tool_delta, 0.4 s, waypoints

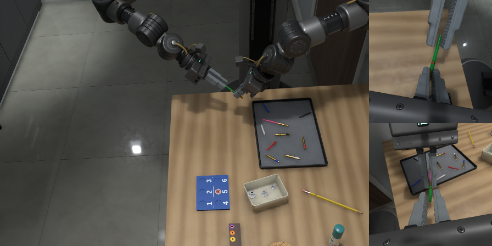R 28 958 988, 77 57 -30, -30 -10 -95, 13. L 79 986 969, -53 82 21, 37 0 93, 6. Camera 1106, -8 75 65, 99 10 0

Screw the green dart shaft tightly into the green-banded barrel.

R500500500499500394500 L500500500500500500494
